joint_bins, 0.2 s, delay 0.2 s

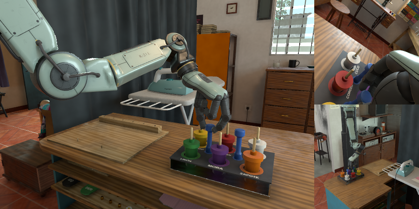R joints -12 22 84 -37 -95 68, 665 5 135, -1 -2 -100, 44 -90 1, 22, tips 20 34 149, 31 76 150, 8 76 150, -14 52 67. Torso joints 710. Base. Camera 251 -484 349, 42 87 -23, 90 -44 -1

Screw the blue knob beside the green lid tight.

138 118 143 155 151 72 62 128 128 128 128 128 128 128 128 128 128 128 128 128 128 128 128
